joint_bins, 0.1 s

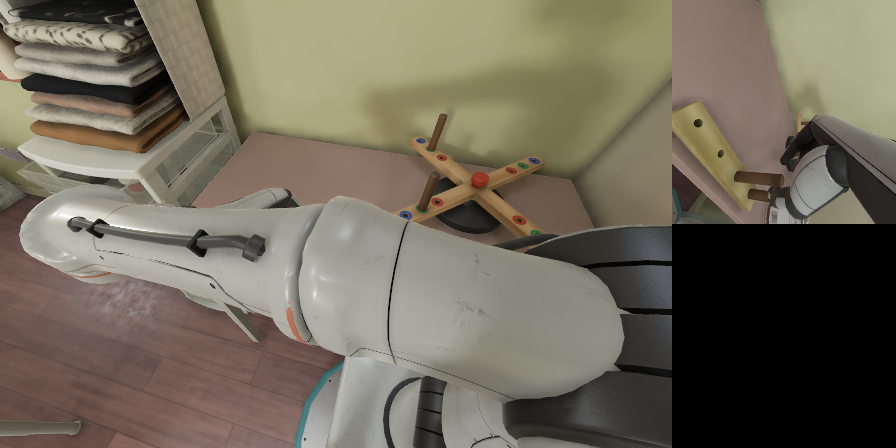R joints -85 2 106 -94 132 24, 249 306 144, 5 -65 -76, 100 1 6, 23, tips 22 35 177, 22 99 178, 9 62 105, -14 57 94, -31 55 85. Torso joints 421. Camera 13 177 558, 61 16 -78, 25 -97 0

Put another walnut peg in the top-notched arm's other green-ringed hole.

128 129 129 130 126 131 43 128 128 128 128 128 128 128 128 128 128 128 128 128 128 128 128
